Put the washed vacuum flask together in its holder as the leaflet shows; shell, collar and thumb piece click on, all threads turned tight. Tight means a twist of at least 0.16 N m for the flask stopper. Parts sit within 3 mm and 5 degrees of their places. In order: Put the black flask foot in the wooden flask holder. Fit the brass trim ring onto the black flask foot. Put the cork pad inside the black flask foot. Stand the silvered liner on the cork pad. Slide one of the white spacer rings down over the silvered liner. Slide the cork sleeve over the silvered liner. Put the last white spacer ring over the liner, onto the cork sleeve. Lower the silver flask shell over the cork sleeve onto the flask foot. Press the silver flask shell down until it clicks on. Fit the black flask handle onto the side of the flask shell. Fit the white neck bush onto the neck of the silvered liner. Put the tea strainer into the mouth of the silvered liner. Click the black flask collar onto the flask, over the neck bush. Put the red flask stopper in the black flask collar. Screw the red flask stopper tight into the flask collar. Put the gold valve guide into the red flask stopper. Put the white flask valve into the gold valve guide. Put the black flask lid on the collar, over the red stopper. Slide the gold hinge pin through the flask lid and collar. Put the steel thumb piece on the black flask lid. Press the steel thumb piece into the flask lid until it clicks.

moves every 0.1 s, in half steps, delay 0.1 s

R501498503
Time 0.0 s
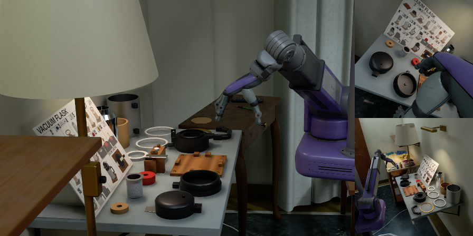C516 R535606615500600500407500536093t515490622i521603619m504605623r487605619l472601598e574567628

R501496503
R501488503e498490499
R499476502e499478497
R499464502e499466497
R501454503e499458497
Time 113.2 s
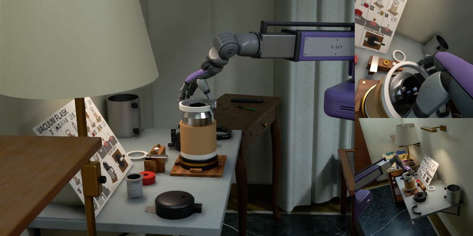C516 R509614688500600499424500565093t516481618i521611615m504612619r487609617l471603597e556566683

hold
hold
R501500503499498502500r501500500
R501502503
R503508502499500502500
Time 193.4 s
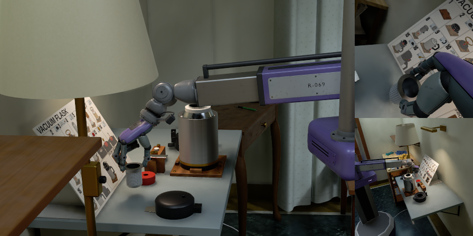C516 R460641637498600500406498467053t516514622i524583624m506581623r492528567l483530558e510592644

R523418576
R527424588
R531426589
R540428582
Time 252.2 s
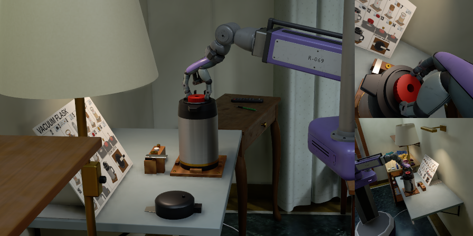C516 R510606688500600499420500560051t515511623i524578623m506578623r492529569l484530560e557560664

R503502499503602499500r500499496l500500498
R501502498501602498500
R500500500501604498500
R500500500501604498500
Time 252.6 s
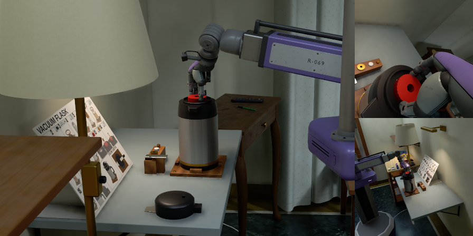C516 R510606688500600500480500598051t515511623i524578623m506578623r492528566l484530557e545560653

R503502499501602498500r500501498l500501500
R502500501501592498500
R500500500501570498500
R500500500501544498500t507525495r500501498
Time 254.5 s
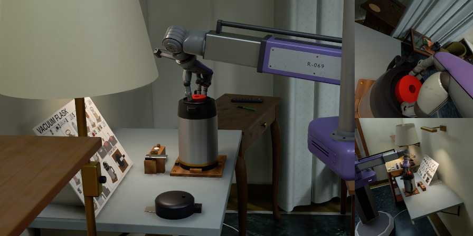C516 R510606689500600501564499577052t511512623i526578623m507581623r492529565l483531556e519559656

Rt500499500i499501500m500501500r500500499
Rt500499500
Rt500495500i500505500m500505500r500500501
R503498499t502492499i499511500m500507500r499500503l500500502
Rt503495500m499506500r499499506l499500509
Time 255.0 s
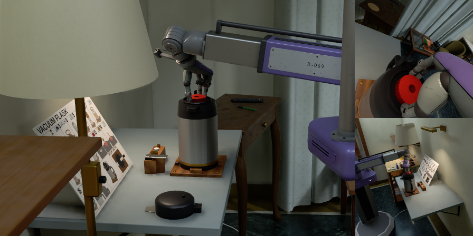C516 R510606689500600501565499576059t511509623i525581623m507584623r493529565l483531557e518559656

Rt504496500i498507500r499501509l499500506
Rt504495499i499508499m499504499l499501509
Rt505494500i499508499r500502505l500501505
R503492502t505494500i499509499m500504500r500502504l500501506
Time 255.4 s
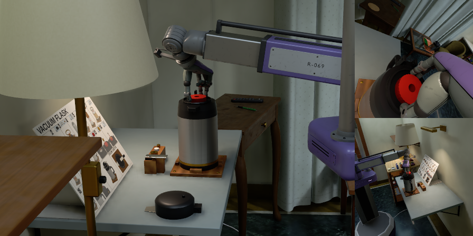C516 R510606688500600500565500576062t514509622i524584623m506587622r492530575l482531566e518559656

R503480502t504494500m500504500
R502472501i500503499m500502500l500501503
R501470498t499503500i501498500m500497500
R503476499t498513500i500492501m500492500r500499497l501500499
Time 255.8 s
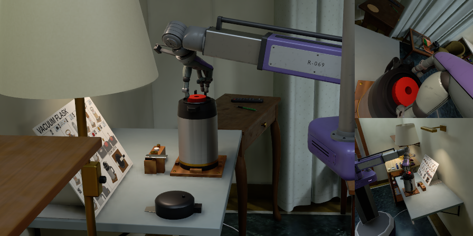C516 R510602689500600500565500576073t517503622i523592622m506590623r492531578l482532570e518557657

Rt498501500i501498500m500499500r499500500l500500501
R502496501t499499500i500499500
Rr500500501
hold
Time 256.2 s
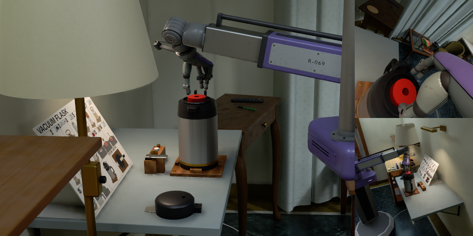C516 R510600689500600501565499576066t515507622i524588623m506588623r491531578l481532570e518554657

hold
Rt499498500i499503500m500496500
Rt500494501i497508499m499480496
Rt500488500i495512497m499465486
Rt500486500i494512496m500457471
Ri495508497
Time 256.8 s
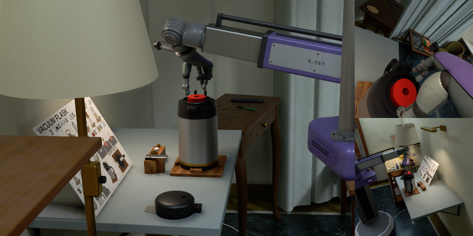C516 R510600689500600501565499576067t515501623i521595621m505570619r491531578l482532570e518554657

hold
Rm501494492
Rm500496492
R503496499501498498500t500501500i499499501
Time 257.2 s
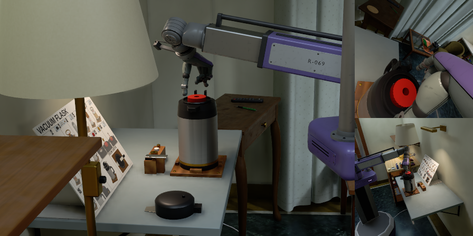C516 R510600689500600501565499576066t515490622i516603619m506540593r491531578l482532570e518554657

R497484501504486490500t500505500i499496502m500498496
R488472500508472484500t500508500i499493502
R471484501511462479500t500510500i500491503
R454504502512456474500t500511500i500490503
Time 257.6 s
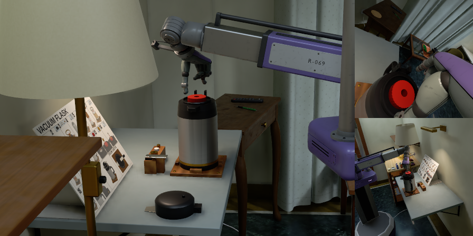C516 R509597689506600503557494582058t515495622i515600620m506537587r491531578l482532570e517553654

R441520503513454473500t500511500i500491502
R437524505516452472500t500511500i500490502
R438528503514452474500t500509500i500490501
R438528503514454474500t500507500i500489501
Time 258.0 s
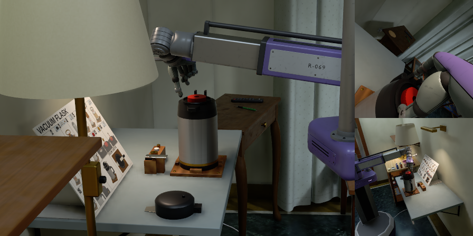C516 R498600690522596517525478594039t515508622i515588622m506536587r491531578l482532570e508560648

R438528503514454474500t500505500i500489500
R438528503513454473500t500504500i500490500
R442528501512452474500t500505500
R447532502513452475500t500506500
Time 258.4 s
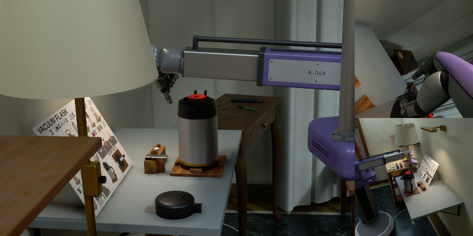C516 R485605691533588535489467594025t515515622i515575623m506536587r491531578l482532570e500570643

R456536503513454475500t500497500i500498500
R461542501512454474500t501503499i501492499m500499498r500500498l501500499
R471548501512452474500t500500499i499500500m500501500r500500499l501500500
R482554498513452475500t500505500i499502500m500500501
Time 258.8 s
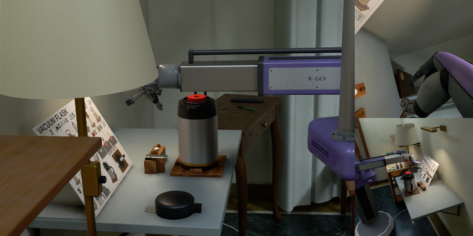C516 R474614692535576555449466579019t515518622i516568623m506536586r491531578l482532570e500583639

R494562498513452475500t500504500i500499500m500500501
R501566498513452473500t501514497i502488498m500499497r500499497l501500498
R506568499512454474500t500502500i500501500m500500499r499500500l500500501
R507570497512452474500r500500501
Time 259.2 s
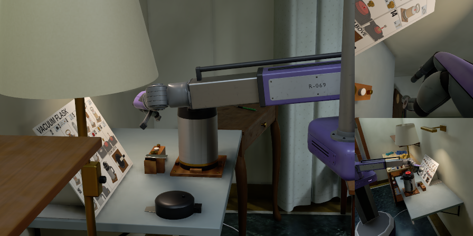C516 R472624693528565570423471557012t515524622i516566623m506536586r492531578l482532570e506594639

R507570497512452474500m500501502r500500501
R508570498513452473500m500500501
R507570500511454471500
R507568500510456473500i500501500
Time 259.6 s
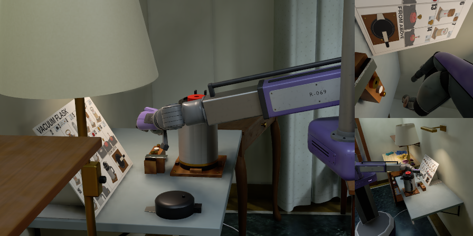C516 R472638692514553583405485526015t515524622i515571623m506537587r491531578l482532570e517607640

R507562500506466483500
R506548502504480490500
R503528499500492496500
hold
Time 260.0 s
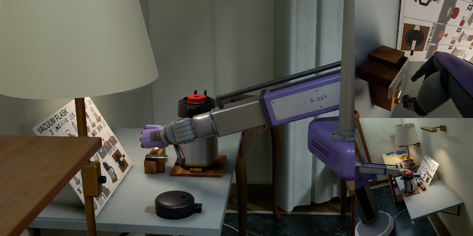C516 R472651692501547588400498502015t515523622i515571623m506536587r491531578l482532570e523617643

hold
hold
R503506502499498502500
R502514501
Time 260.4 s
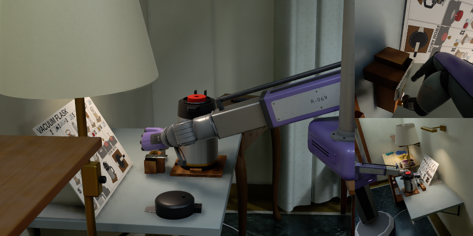C516 R472652692500547588400499501016t515523622i515571623m506536587r491531578l482532570e523617644

R502518501
R502514501
R502508501
hold
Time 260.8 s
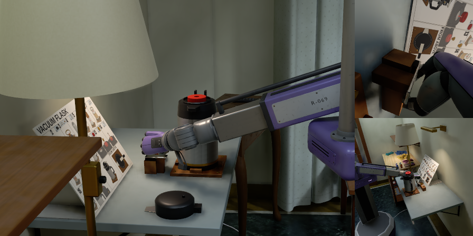C516 R472656693499547588400498500016t515523622i515571623m506536587r491531578l482532570e524620644

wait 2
Rt501505499i501496500r500500499l501501500
Rt501509498i501491499m500499496r500499497l501500498
Rt502513497i502487498m500498496r500499496l502499496
Rt502511497m500498496r500499496l502499496
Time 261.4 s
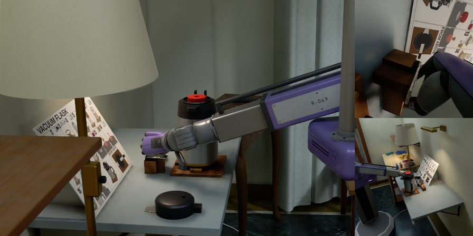C516 R472656693500547588400498501010t514527621i515568623m506536585r491531577l482532569e524621644

Rt502511497m500498496r500499496l502499496
Ri501493499m500498496r500499496l501499496
Rm500499496r500499496l501499496
Rm500499496r500499496l501499496
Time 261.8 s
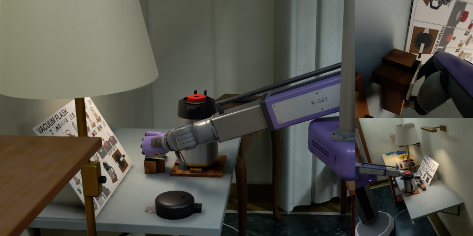C516 R472656693500547588400498501006t514528621i516565622m506533580r492530573l483530564e523621644

Rm501499496r500499496l501500497
Rm501499496r500499496
R503494499t502511497m500499496r500499496l500501498
R503490499m500499496r500499496
R501486498t501511497i501491498m500500496r500500496l500501498
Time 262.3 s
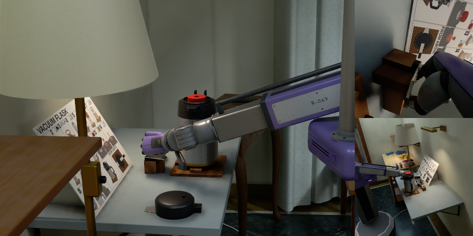C516 R472655693500547588400498501005t515528621i516565623m507532575r492528569l484530559e524620644

R500486500t500506499i501494499
R502490501t499502500i500497500m500501499r500501498l500500501
R502494501m500501502r500501499l500500503
Rt500503499m500501503r500501501l500500504
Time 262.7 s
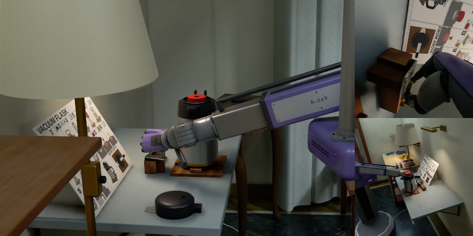C516 R472653692500547588400498500005t515529621i516566623m507532571r492528566l483531557e524619644

Rt500505499i500494499m500500504
hold
R503494499
R503484499
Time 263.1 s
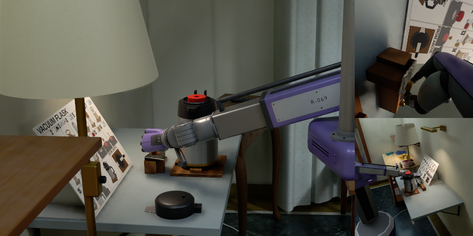C516 R472653693500547588400498500005t515529621i515566623m507533575r492529568l483531560e524618644

R502472501500502500500
R502460501500506500500
R500440500500512500500
R499414502499520502500
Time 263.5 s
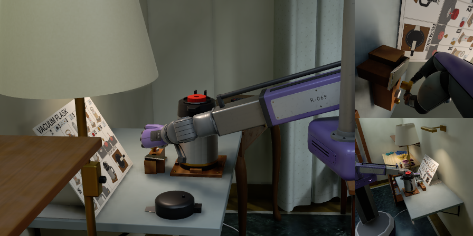C516 R472647693502547588400498503005t515529622i515565623m507533576r492529568l483531560e523612643

R501394506499528502500
R504388512500532500500t501508498i501494499l501500502
R513386517501536498500t501509498i501493499m500500499l501500501
R523390519501538498500t500510497i501491498m500500497r499500497l501500499
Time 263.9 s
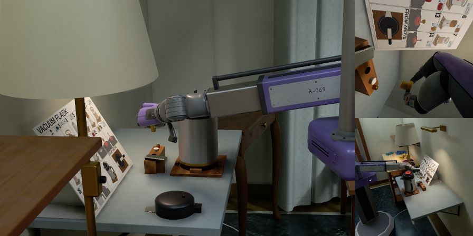C516 R473629694516548586402498519005t515529622i515565623m507533576r492529568l483531560e517598642

R543400511502536501500t501511497i502489498l501500498
R564412496502532501500i502488498m500500496r500500496l501500498
R582426483503526499500t501512496i502488497r500500496l501500498
R592436475501522498500
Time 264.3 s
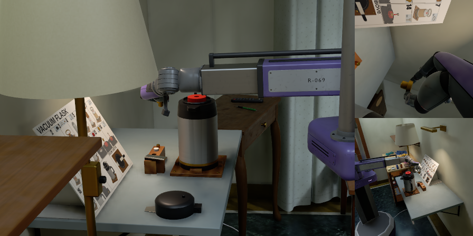C516 R482609695536549579410498543004t515530622i516566623m507533573r492529566l483531558e515581640

R595442473501522498500m500500498
R595442473501522498500
R583460477501522498500
R561490482500520500500
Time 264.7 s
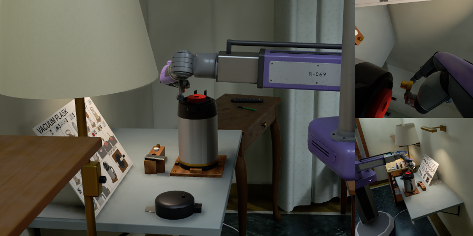C516 R500596690548549573417498555004t514530621i516566622m507533570r492529564l483531557e526571635

R537516490500516500500
R517530496501510498500
R506528502t501510497i501490498
Rt501506498i501494499m500500501
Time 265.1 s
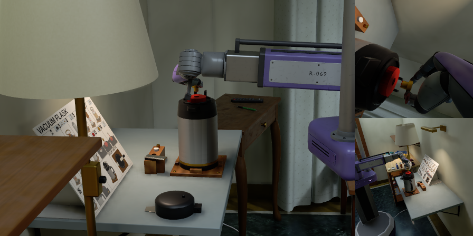C516 R509598687555549568423498564004t514530621i516566622m507533570r492529564l483531557e529572632

Rt500505499i500495500m500500503r499501500l501500503
R503498499m500500504r499501502l501500504
Rm500500504
Rt501505499i501493499m499500503r500500502l501501504
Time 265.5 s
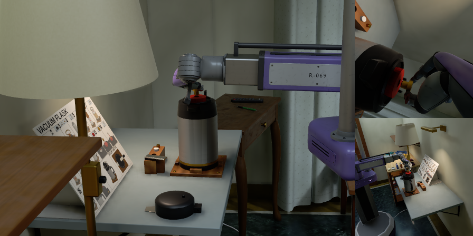C516 R509600687556548568423498564004t514530622i515566623m507533573r492530566l483531559e529574632

R503500499499502502500
R503502499500502504500
R503506499i500495499m500501501
R503506499
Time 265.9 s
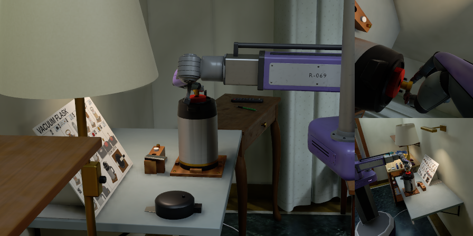C516 R509600687556549567424498565005t515529622i516565623m506533575r492530569l483531561e529574632

R502506501
R502506501
hold
hold
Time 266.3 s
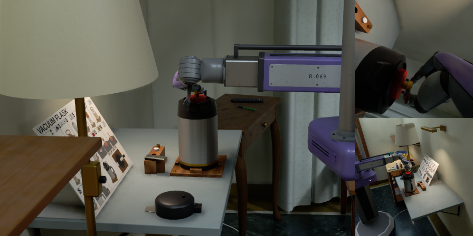C516 R509602687555549567424497565005t515529622i515566623m507534576r492530569l483531561e529575632

hold
R502504501
R502510501
R504512500
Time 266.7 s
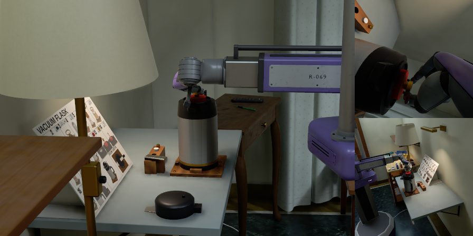C516 R509603687555549567424497565005t515529622i515566623m507534576r492530569l483531561e529575632

R503508499
R502504501
hold
hold
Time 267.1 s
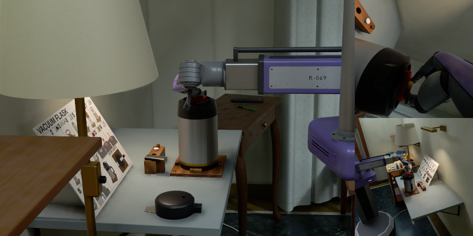C516 R509605687555549567424497565005t514530622i515566623m507534576r492530569l483531561e529577632

hold
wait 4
Rt500503499i500497500r500500499l500500501
Rt500501500i500501500r500499500l499500500
Rt500499500r499500500l501500500
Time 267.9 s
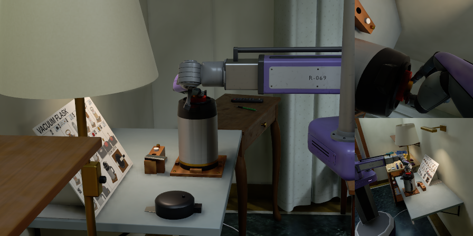C516 R509605687555549567424497565006t514529622i515567623m507534576r492529569l483531561e529577632

Rr500501500l501500500
Rt500498500i500501500r500501500l501500500
Rt500498500
Rt501495500i500504500
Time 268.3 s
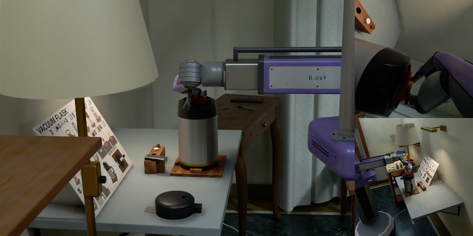C516 R509605687555549567424497565008t514528622i515568623m507534576r492530569l483531561e529577632

Rt501496500
Rt501496500i500502500m500500502r500500501l500500502
hold
R502490501i500499500
R502472501t501498500
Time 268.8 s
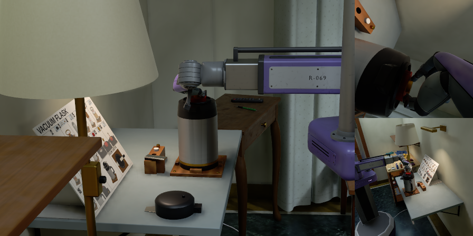C516 R509605687555549567424497565013t514524622i515571623m507534578r492530570l483531562e529577632

R491462504m500501503r500500502l500501502
R467464507t501500500i499501500m500501505r499500504l500501505
R442482513m500502507r499500505l500501506
R422502514t500501500i500502500m500501505r499501503
